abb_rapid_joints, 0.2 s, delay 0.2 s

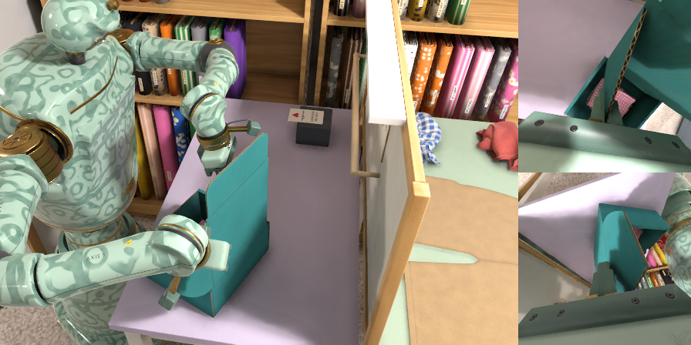R joints 113 74 -90 94 -87 104 81, 486 -345 247, 2 57 -82, -100 3 0, 0. L joints 110 -10 -82 77 123 -120 128, 484 -123 231, 24 0 -97, 1 -100 0, 3. Torso joints 248. Base. Camera 671 -868 944, -12 74 -66, 99 17 0
T_ROB_R: MoveAbsJ [112.7,73.9,-90.2,94.0,-87.2,103.9,81.3], vmax, fine, tool0;
T_ROB_R: g_MoveTo 0.0;
T_ROB_L: MoveAbsJ [109.7,-9.8,-82.5,77.0,122.8,-119.9,127.6], vmax, fine, tool0;
T_ROB_L: g_MoveTo 2.9;
Set_torso [247.7];
Set_base [0.0,0.0,0.0];

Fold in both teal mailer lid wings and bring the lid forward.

T_ROB_R: MoveAbsJ [112.5,73.7,-90.0,94.5,-86.9,103.4,82.1], vmax, fine, tool0;
T_ROB_R: g_MoveTo 0.4;
T_ROB_L: MoveAbsJ [110.8,-11.2,-83.5,74.9,123.8,-119.6,130.8], vmax, fine, tool0;
T_ROB_L: g_MoveTo 3.8;
